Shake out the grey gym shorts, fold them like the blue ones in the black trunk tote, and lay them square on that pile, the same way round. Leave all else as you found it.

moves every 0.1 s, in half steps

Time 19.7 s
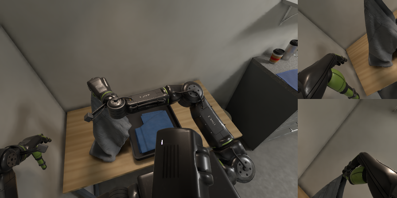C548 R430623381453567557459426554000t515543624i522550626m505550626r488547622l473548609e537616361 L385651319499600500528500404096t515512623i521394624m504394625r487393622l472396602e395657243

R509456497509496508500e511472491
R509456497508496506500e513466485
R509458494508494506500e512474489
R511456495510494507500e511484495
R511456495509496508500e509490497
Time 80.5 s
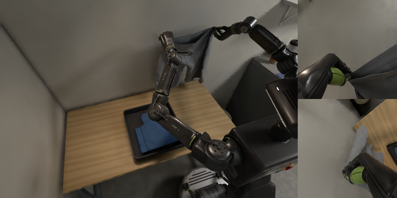C548 R607618506453497588499600503000t514545623i522551626m504551626r488547622l473548609e675624414 L520618482484548586509588453000t512457623i521452625m504449627r488453622l473451609e506657368

R501498506 L498496503e505494506
L498494499e503498502
L499496497502500501500e503502502
R502496497 Le500498500
hold
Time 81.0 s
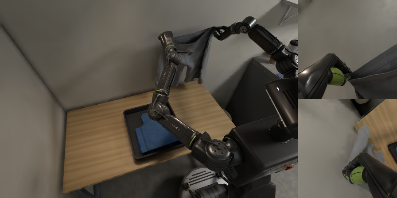C548 R607618507453497588499600503000t514545623i522551626m504551626r488547622l473548609e674624414 L520618483483547587508588454000t512457623i521452625m504449627r488453622l473451609e506657369

hold
hold
hold
hold
hold
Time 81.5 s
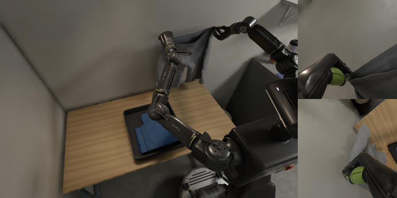C548 R607618507453497588499600503000t514545623i522551626m504551626r488547622l473548609e674624414 L520618483483547587508588454000t512457623i521452625m504449627r488453622l473451609e506656369

hold
hold
hold
hold
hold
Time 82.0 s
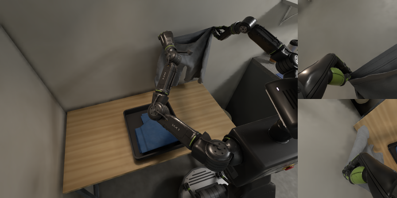C548 R607618507453497588499600503000t514545623i522551626m504551626r488547622l473548609e674624414 L520618483483547587508588454000t512457623i521452625m504449627r488453622l473451609e506656369

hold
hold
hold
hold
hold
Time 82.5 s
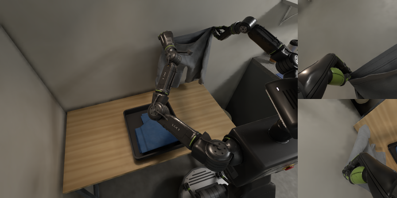C548 R607618507453497588499600503000t514545623i522551626m504551626r488547622l473548609e674624414 L520618483483547587508588454000t512457623i521452625m504449627r488453622l473451609e506656369

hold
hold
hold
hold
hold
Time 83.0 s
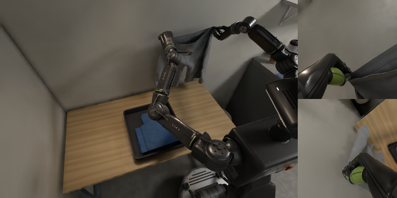C548 R607618507453497588499600503000t514545623i522551626m504551626r488547622l473548609e674624414 L520618483483547587508588454000t512457623i521452625m504449627r488453622l473451609e506656369

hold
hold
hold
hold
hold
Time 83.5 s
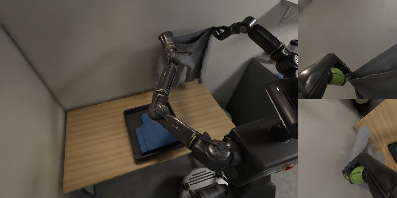C548 R607618507453497588499600503000t514545623i522551626m504551626r488547622l473548609e674624414 L520618483483547587508588454000t512457623i521452625m504449627r488453622l473451609e506656369

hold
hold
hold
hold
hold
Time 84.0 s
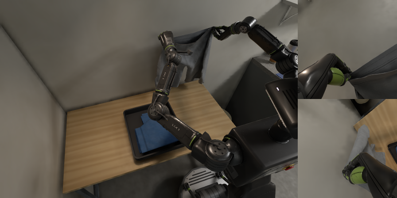C548 R607618507453497588499600503000t514545623i522551626m504551626r488547622l473548609e674624414 L520618483483547587508588454000t512457623i521452625m504449627r488453622l473451609e506656369

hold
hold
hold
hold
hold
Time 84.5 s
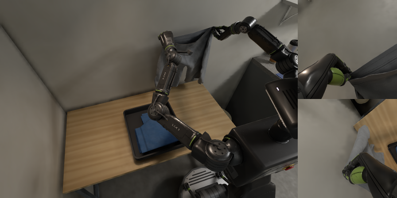C548 R607618507453497588499600503000t514545623i522551626m504551626r488547622l473548609e674624414 L520618483483547587508588454000t512457623i521452625m504449627r488453622l473451609e506656369

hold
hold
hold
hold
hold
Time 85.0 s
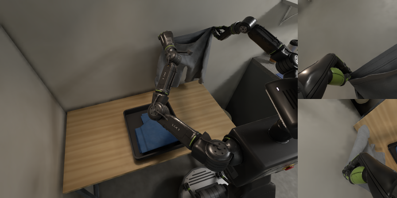C548 R607618507453497588499600503000t514545623i522551626m504551626r488547622l473548609e674624414 L520618483483547587508588454000t512457623i521452625m504449627r488453622l473451609e506656369

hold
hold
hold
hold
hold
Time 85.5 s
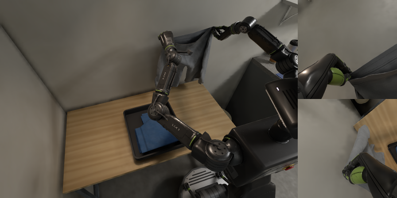C548 R607618507453497588499600503000t514545623i522551626m504551626r488547622l473548609e674624414 L520618483483547587508588454000t512457623i521452625m504449627r488453622l473451609e506656369

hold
R502498497 L501498496
R502500497
R505504496 L503502495
R507506497 L505506496
R511510498 L507512497
